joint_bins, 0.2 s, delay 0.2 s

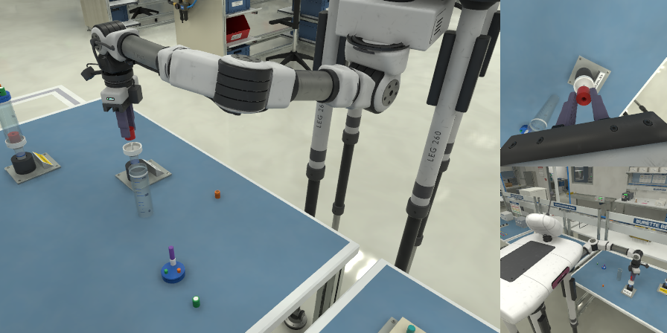R joints 15 104 91 84 76 91 144, 545 -483 150, 0 1 -100, -89 -45 0, 25. Torso joints 646. Base. Camera 1116 260 642, -69 -46 -56, -56 83 1

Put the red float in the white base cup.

128 126 130 129 130 126 127 0 128 128 128 128
